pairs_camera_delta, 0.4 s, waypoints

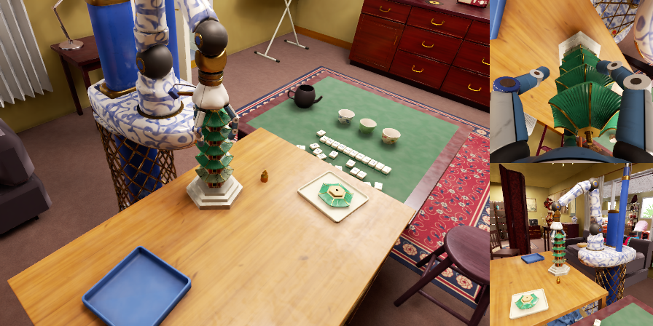R -95 -80 883, -8 79 61, 42 -53 74, 88, tips 0 -46 146, 49 21 146, -52 24 146. Base. Camera 757, 5 -76 -64

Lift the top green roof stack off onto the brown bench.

position x=+10 y=-85 z=-75 rotation rx=+3.5 ry=+1.3 rz=-1.3 grip=-15 thumb thumb_x=+0 thumb_y=+0 thumb_z=-1 index index_x=-17 index_y=-3 index_z=-2 middle middle_x=+17 middle_y=-4 middle_z=-1 | base forward=+0 left=+0 turn_left=+0.0
